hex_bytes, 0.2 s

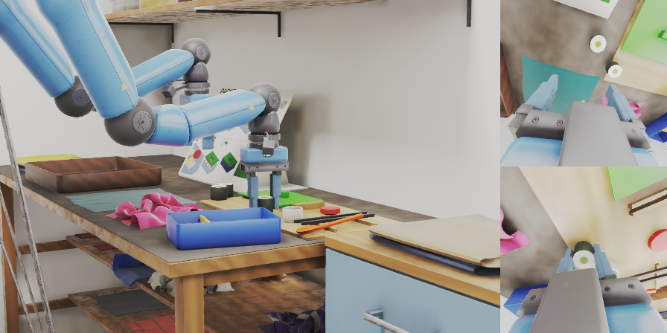R 29 305 1728, 0 100 0, 96 0 28, 38. L -134 204 2032, 0 100 0, 56 0 -83, 94. Base. Camera 344, 0 13 99, 100 1 0

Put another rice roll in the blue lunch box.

7F480079F8008008009AF800800800800800800000800800800
